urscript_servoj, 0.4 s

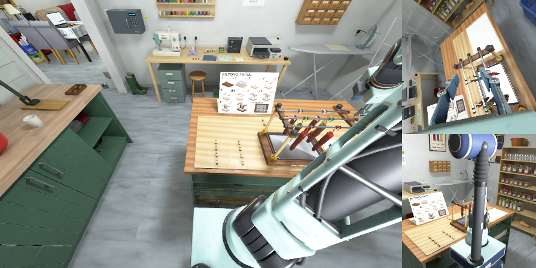R joints 52 12 7 100 -15 29 66, 443 -467 390, 37 -52 -77, -88 5 -46, 60. Torso joints 445. Base. Camera -3 138 718, 65 2 -76, 3 -100 0
servoj([0.9119, 0.2094, 0.1248, 1.7488, -0.2574, 0.5075, 1.1449])
rq_move(145)
set_torso([0.445])
set_base([0.000, 0.000, 0.0000])

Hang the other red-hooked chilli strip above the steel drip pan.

servoj([0.9100, 0.2102, 0.1242, 1.7435, -0.2573, 0.5089, 1.1454])
